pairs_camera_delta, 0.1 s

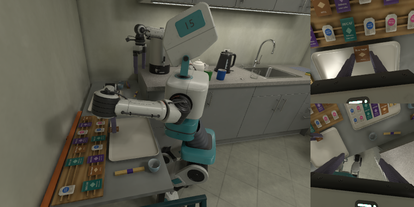R -110 -245 1105, -5 88 48, 31 -44 84, 128. L -252 149 944, -5 88 47, -22 -47 85, 53. Base. Camera 650, 5 -88 -48

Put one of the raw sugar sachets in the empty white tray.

R: position x=+0 y=+0 z=+0 rotation rx=-0.1 ry=+0.0 rz=+0.0 | L: position x=+17 y=-13 z=+42 rotation rx=+0.4 ry=+0.1 rz=-0.1 grip=-3 | base forward=+0 left=+0 turn_left=+0.0
